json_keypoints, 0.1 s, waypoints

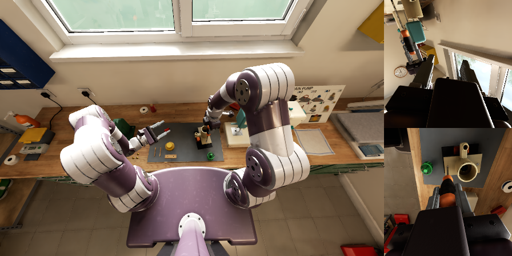R 380 -111 259, 1 1 -100, 96 27 1, 29. L 394 145 263, 60 -80 -7, 76 54 35, 54. Base. Camera 10 0 889, 52 -1 -86, -2 -100 0
{"right": {"points": [378.4, -112.0, 378.9, 356.3, -117.6, 258.6, 403.3, -104.2, 259.3]}, "left": {"points": [322.0, 241.1, 271.5, 422.2, 165.5, 276.1, 365.6, 125.2, 250.2]}, "base": [0.0, 0.0, 0.000]}

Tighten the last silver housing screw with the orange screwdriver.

{"right": {"points": [379.1, -112.3, 379.2, 372.5, -117.1, 259.1, 389.4, -105.7, 259.4]}, "left": {"points": [322.4, 240.8, 271.8, 422.7, 165.3, 275.7, 365.8, 125.0, 250.2]}, "base": [0.4, -0.6, 0.000]}
